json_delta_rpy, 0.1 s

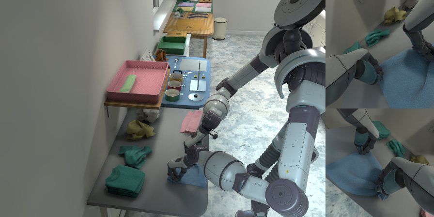R 464 104 780, -15 -1 -99, 97 18 -15, 0, tips 21 47 154, 30 67 156, 6 64 155. L 541 260 762, -5 1 -100, -96 27 5, 0, tips 22 -55 153, 30 -68 154, 6 -62 154. Base. Camera 456 1285 1892, 13 -82 -56, -99 -15 -1

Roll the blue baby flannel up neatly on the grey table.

{"right": {"position": {"x": 7.5, "y": 0.1, "z": -0.6}, "rotation": {"roll": 0.0, "pitch": -0.6, "yaw": 0.1}}, "left": {"position": {"x": 7.6, "y": 0.2, "z": 0.1}}}
